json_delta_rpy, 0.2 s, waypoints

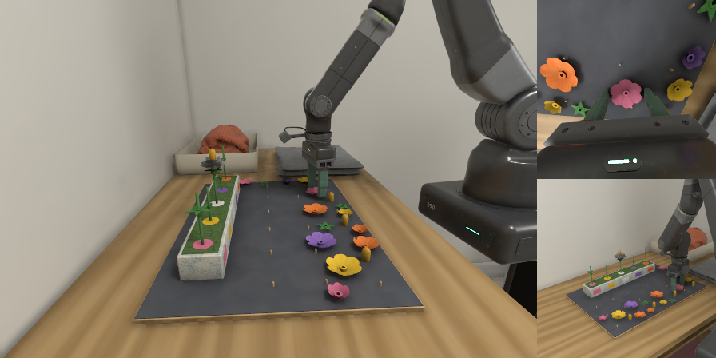R 438 -178 29, 0 0 -100, 6 -100 0, 63. Camera 673 522 309, -14 -94 -33, -99 16 -3

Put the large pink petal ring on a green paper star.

{"arm": {"position": {"x": 0.9, "y": 0.5, "z": 0.3}, "rotation": {"roll": 0.0, "pitch": 0.1, "yaw": 0.0}, "grip": 0.55}}
